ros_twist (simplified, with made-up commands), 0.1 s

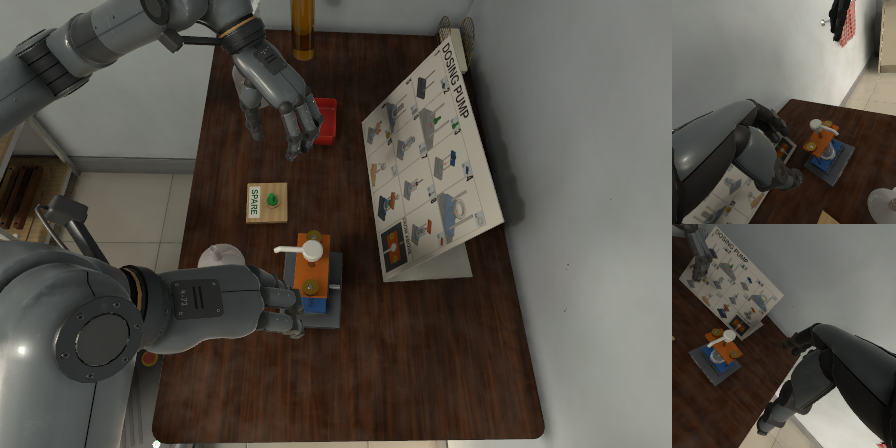R 505 -78 379, 0 0 -100, 100 0 0, 96, tips 17 -13 122, 29 106 123, 6 107 125, -18 107 121. L 602 190 319, -8 -23 -97, -68 72 -12, 52, tips 17 -12 124, 27 -81 125, 6 -81 125, -16 -82 121. Camera 555 -217 844, 17 42 -89, 96 -27 5

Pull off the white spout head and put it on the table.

right_twist: {linear: {x: 0.000, y: -0.003, z: 0.001}, angular: {x: 0.00, y: 0.00, z: 0.00}}
right_gripper: {position: 0.096}
right_thumb: {thumb_x: 0.000, thumb_y: 0.000, thumb_z: 0.000}
right_index: {index_x: 0.000, index_y: 0.000, index_z: 0.000}
right_middle: {middle_x: 0.000, middle_y: 0.000, middle_z: 0.000}
right_ring: {ring_x: 0.000, ring_y: 0.000, ring_z: 0.000}
left_twist: {linear: {x: 0.055, y: -0.248, z: -0.072}, angular: {x: 0.38, y: -0.21, z: -0.76}}
left_gripper: {position: 0.052}
left_thumb: {thumb_x: 0.000, thumb_y: 0.000, thumb_z: 0.000}
left_index: {index_x: 0.000, index_y: 0.000, index_z: 0.000}
left_middle: {middle_x: 0.000, middle_y: 0.000, middle_z: 0.000}
left_ring: {ring_x: 0.000, ring_y: 0.000, ring_z: 0.000}
